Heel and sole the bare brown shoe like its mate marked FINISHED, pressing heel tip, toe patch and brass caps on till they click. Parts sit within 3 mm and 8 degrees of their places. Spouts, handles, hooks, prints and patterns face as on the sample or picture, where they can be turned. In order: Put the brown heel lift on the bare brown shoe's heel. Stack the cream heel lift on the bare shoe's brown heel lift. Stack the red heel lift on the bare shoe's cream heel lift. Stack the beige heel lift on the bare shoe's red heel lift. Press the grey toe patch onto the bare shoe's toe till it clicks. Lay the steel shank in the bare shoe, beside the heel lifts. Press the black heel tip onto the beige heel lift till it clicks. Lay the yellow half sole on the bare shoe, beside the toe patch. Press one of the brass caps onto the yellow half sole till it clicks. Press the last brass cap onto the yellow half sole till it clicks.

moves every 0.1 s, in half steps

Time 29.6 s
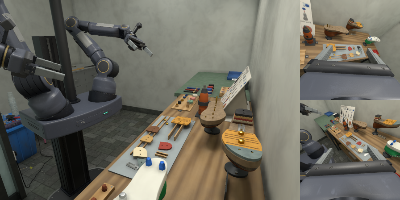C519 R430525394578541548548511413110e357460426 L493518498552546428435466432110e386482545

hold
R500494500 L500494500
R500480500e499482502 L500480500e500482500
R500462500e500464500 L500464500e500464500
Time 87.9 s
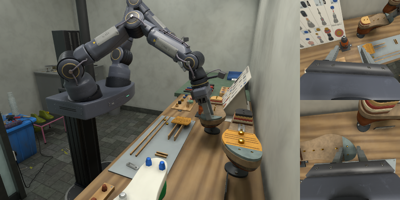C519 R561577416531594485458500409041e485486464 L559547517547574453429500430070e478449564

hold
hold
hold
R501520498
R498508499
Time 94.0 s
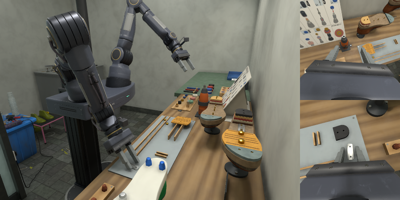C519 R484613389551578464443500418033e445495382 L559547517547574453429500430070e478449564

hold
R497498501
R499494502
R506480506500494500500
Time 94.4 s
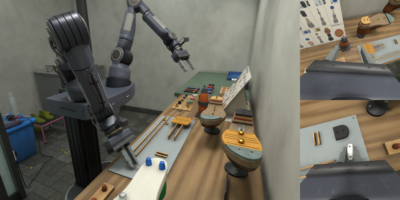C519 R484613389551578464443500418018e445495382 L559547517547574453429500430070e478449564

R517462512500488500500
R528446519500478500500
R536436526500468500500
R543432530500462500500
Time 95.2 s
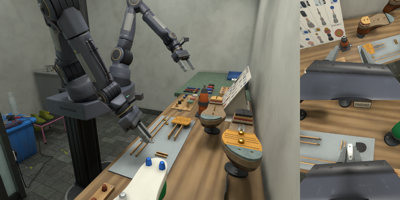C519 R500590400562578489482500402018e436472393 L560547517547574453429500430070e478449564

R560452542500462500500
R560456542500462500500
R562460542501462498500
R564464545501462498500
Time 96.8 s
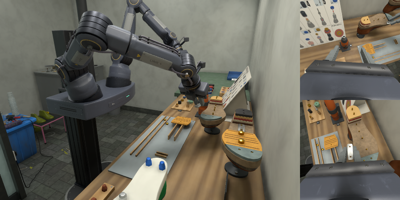C519 R555570436539578549578500437018e462496392 L560547517547574453429500429070e478449564

R557496539501468498500
R545496531501474498500
R529498522500482500500
R513498510
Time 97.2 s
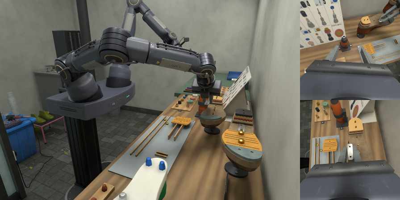C519 R566569444527578557590500457018e474506399 L560547517547574453429500430070e478449564

R503498503
hold
hold
R516500509
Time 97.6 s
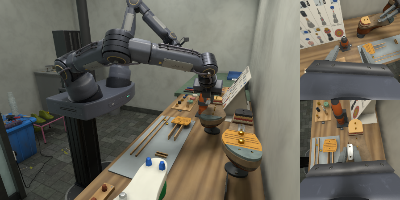C519 R567569444527578557590500457018e475506400 L559547517547574453429500430070e478449564

R536504520
R545508529
R544510526
R530512518
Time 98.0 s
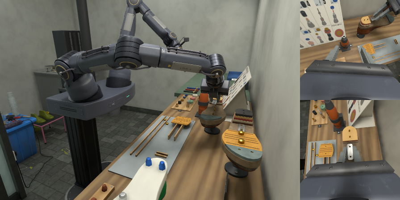C519 R577571450527578557590500457018e483511409 L560547517547574453429500430070e478449564

R512514508
R504516501
R500518500
R498518499
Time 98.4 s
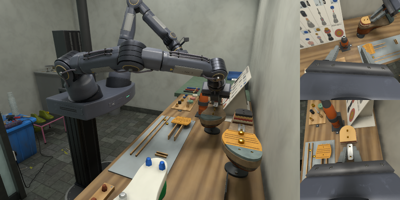C519 R578575450527578557590500457018e485515411 L560547517547574453429500430070e478449564

R496516499
R496512499
R497506501
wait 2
R497500501498500499540
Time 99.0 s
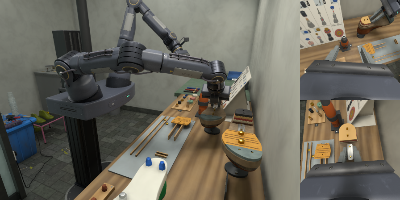C519 R578577450527578557590500457018e485516411 L560547517547574453429500430070e478449564

R497500501498500499540
R497500501500500500540
R497500501500500500540
R497500501500500500529
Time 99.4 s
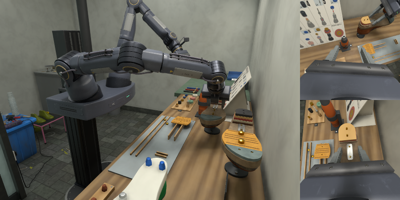C519 R578577450527578557590500457057e485516411 L560547517547574453429500430070e478449564

hold
hold
R496500501
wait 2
R492494498500502500500
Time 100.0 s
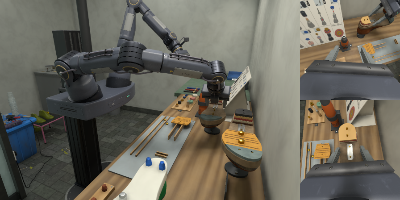C519 R578577450527578557590500457064e485516411 L560547517547574453429500430070e478449564

R486482491503508499500
R482474484505518497500
R476476476506530495500e454462446
R471482472508536494500
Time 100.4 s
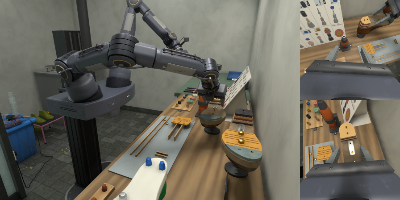C519 R574573446538575554582500443064e479509403 L560547517547574453429500430070e478449564

R469486472509538492500
R469490472509538492500
R469490472509538492500
R468492469507538492500
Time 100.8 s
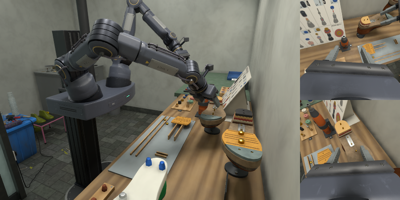C519 R568571440556569545563500423064e467500394 L560547517547574453429500430070e478449564

R468492467504536493500
R468494467504538493500
R468494469504538493500
R468496469502538492500
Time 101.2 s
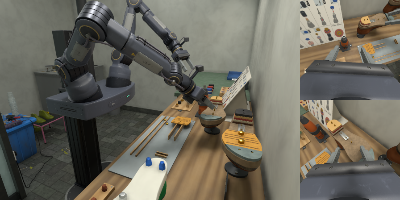C519 R561570433570565530540500408064e460488395 L560547517547574453429500430070e478449564

R468496467502538492500
R466494467502538492500
R465494466502538492500
R465496466500538494500
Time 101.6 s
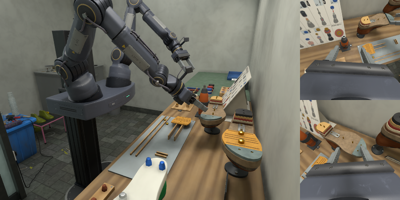C519 R554570426579560510512500401064e458477403 L560547517547574453429500430070e478449564

R465498464499540496500
R465500464499540496500
R463502465499540496500
R467502471499530497500
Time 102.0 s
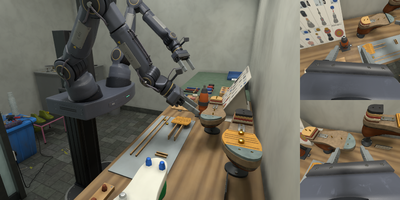C519 R547570419581558487484500401064e460470412 L560547517547574453429500430070e478449564

R483500486498514499500
hold
hold
hold
R498498499
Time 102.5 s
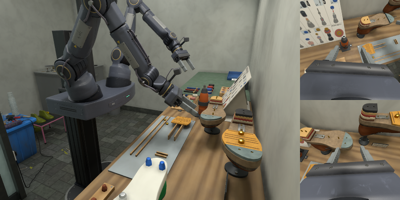C519 R546570418580558484481499402064e460469414 L560547517547574453429500430070e478449564

R497498497500502500500
R483500486501516498500
R468504473499532497500
R460508467499538497500
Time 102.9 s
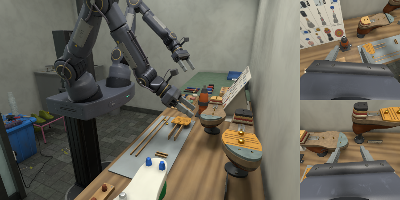C519 R542571414577557472466499406064e461469417 L560547517547574453429500430070e478449564

R458508466500540500500
R458512466500540500500
R460514467500540500500
R460516469499540502500
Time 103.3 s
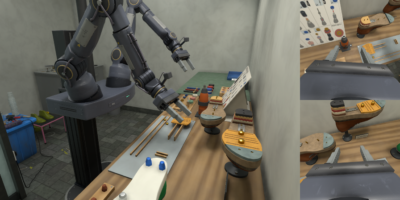C519 R534574406566557451441500420064e464469421 L560547517547574453429500430070e478449564

R460516469501538503500
R459520470501538503500
R457522470503540503500
R460524473503540503500
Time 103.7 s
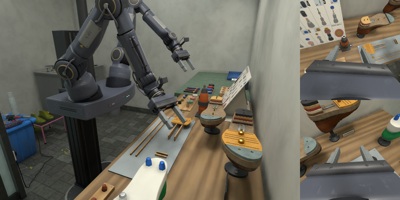C519 R525578400548559436420500440064e468471424 L560547517547574453429500430070e478449564

R462524474503540503500
R462526475503538503500
R462528475506538502500
R463530478508540502500
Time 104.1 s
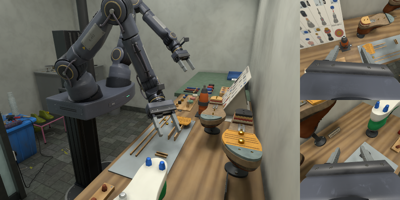C519 R518584395527562427406500465064e473475425 L560547517547574453429500430070e478449564

R465530479508540502500
R466532481506538502500
R466534481508538500500
R467534484508538500500
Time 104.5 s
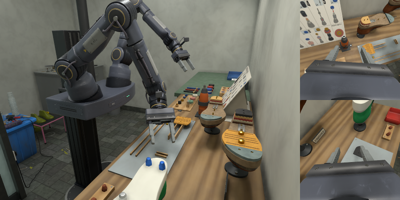C519 R511591391505567426400500493064e476481423 L560547517547574453429500430070e478449564

R467536484508538500500
R471538487508538500500
R471538487509538499500
R474536490509536499500
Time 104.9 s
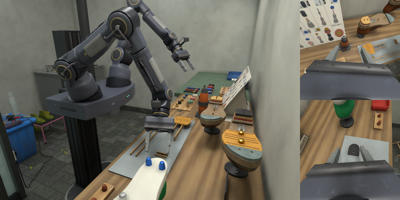C519 R505600388485571431402499521064e478487418 L560547517547574453429500430070e478449564

R475534492509534499500
R481526494507526498500
R487518496505518497500
R494508498
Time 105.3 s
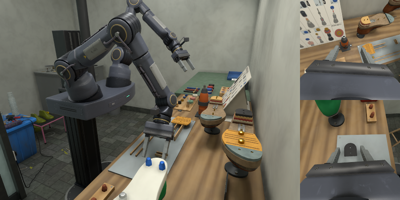C519 R502605387475574438407499537064e479492414 L560547517547574453429500430070e478449564

hold
R498498499500500500500
hold
R497500497
R496510492
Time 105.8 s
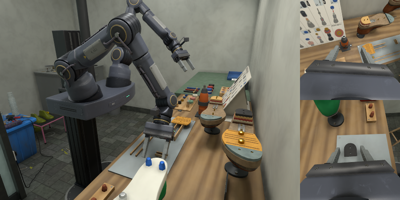C519 R502605386475574438407499537064e479493414 L560547517547574453429500430070e478449564

R493520487498502499500
R493524489
R494524492
R497522497
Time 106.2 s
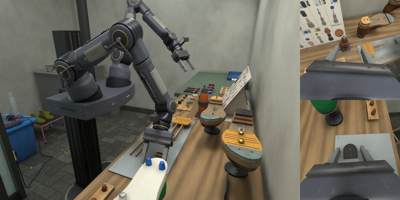C519 R501610384474574438408500538064e481497413 L560547517547574453429500430070e478449564

R498518499
R500510500
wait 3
R497498501500500500460
R497498501500500500460
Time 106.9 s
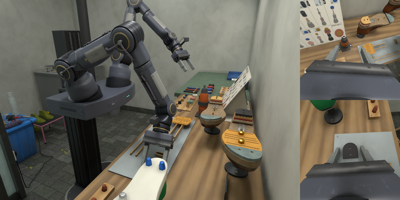C519 R501612384474574438408500538064e481499413 L560547517547574453429500430070e478449564

R498498499500500500460
hold
R498500499500500500460
R497500501500500500460
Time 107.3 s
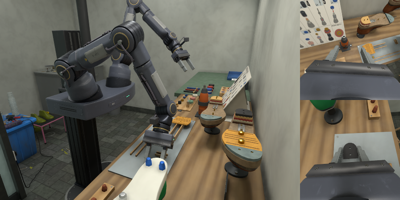C519 R501612384474574438408499538046e481499413 L560547517547574453429500430070e478449564

R497500501500500500490
R497500501500500500490
R501492503500496500490
R505478506501490498500
R512464508501482498500
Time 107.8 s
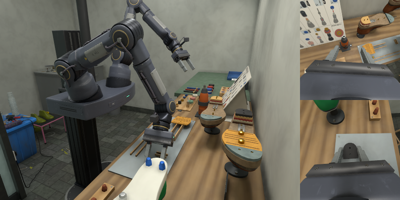C519 R502610385477574437406500533046e481497414 L560547517547574453429500430070e478449564

R516458509500472500500
R518458510500464500500
R519456512500460500500
R521458513500462500500
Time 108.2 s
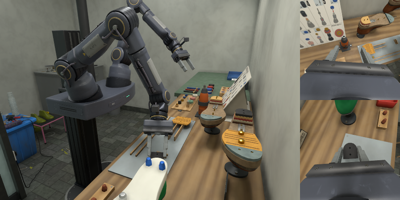C519 R506601387494574433400500508046e477488416 L560547517547574453429500430070e478449564

R522458515498462499500
R524458516498462499500
R524460518500462500500
R525460520500462500500
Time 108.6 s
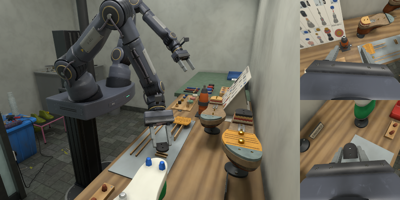C519 R511592391513574434402499480046e473479418 L560547517547574453429500430070e478449564

R526462523500460500500
R528464523500460500500
R528464523501462498500
R528464523501462498500
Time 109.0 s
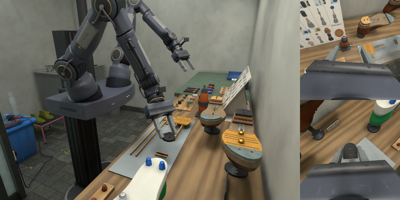C519 R518585396531574440412500453046e467472419 L560547517547574453429500430070e478449564

R530466526500460500500
R530468526500460500500
R531470528500462500500
R531472528502462501500
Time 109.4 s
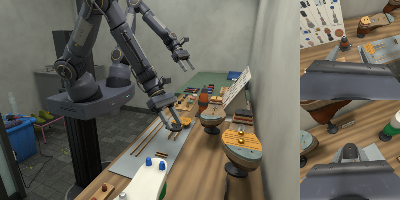C519 R525578402547574452428499430046e461467418 L560547517547574453429500430070e478449564

R530472530502462501500
R530472530501462498500
R532474533501462498500
R532476533500462500500
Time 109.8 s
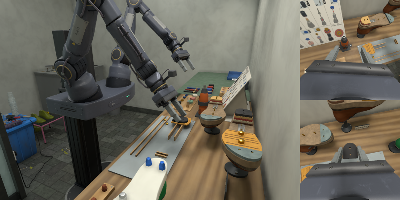C519 R532573408558574467451500413046e456464417 L560547517547574453429500430070e478449564

R534476533500460500500
R532478533500460500500
R532480533500462500500
R531482535501462498500
